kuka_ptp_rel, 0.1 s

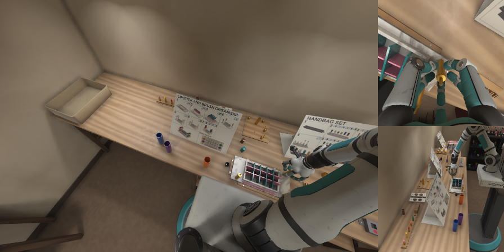R joints 34 34 121 0 25 77, 419 -246 877, 0 0 -100, -36 -93 0, 28, tips 0 -22 146, 21 -7 146, 13 17 147, -13 18 147, -21 -7 146. Torso joints 742. Base. Camera 8 211 1676, 52 20 -83, 36 -93 0

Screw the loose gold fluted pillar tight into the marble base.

PTP_REL {A1 -0.24, A2 -0.27, A3 0.43, A4 -0.89, A5 -0.49, A6 -10.38}
GRIP(28.1)
